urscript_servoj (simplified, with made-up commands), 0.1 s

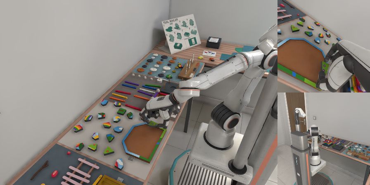R joints -49 -29 136 -52 57 52, 379 239 40, 5 6 -100, 100 1 5, 23, tips 24 36 155, 24 98 157, 9 64 89, -14 60 79, -31 59 72. Torso joints 255. Camera 87 960 787, 38 -73 -57, -89 -46 -1
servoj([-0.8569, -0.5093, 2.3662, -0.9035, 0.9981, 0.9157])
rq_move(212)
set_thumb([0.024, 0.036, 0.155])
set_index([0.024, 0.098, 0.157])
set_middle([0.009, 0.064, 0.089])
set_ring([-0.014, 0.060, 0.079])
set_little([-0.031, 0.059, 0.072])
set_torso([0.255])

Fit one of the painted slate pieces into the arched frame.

servoj([-0.8663, -0.5703, 2.4210, -0.8205, 0.9414, 0.8231])
rq_move(240)
set_thumb([0.025, 0.046, 0.151])
set_index([0.025, 0.087, 0.153])
set_ring([-0.015, 0.061, 0.079])
set_little([-0.030, 0.059, 0.073])
